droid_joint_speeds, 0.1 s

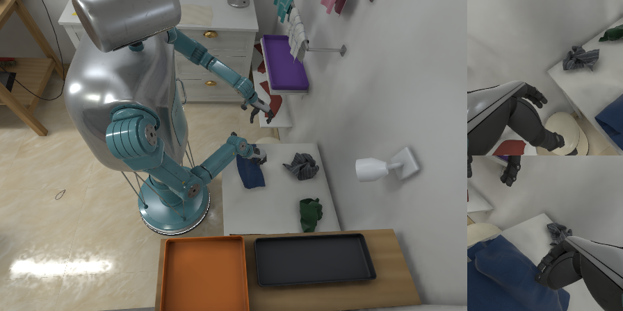R joints 21 5 -48 79 -15 -60 52, 464 -30 49, 4 1 -100, 100 5 4, 7, tips 15 36 125, 21 57 126, 4 59 125. L joints 31 35 -52 92 20 -52 54, 503 179 102, 0 -17 -99, -100 0 0, 70, tips 15 -4 125, 21 -89 125, 4 -89 125. Torso joints 366. Base. Camera 239 -595 1079, 10 50 -86, 99 -7 8

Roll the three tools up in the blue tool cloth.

[0.00, 0.00, 0.00, 0.00, 0.00, 0.00, 0.00, 1.00, 0.000, 0.000, 0.000, 0.000, 0.000, 0.000, 0.000, 0.000, 0.000, 0.00, 0.00, 0.00, 0.00, 0.00, 0.00, 0.00, 0.27, 0.000, 0.000, 0.000, 0.000, 0.000, 0.000, 0.000, 0.000, 0.000, 0.000, 0.000, 0.000, 0.00]
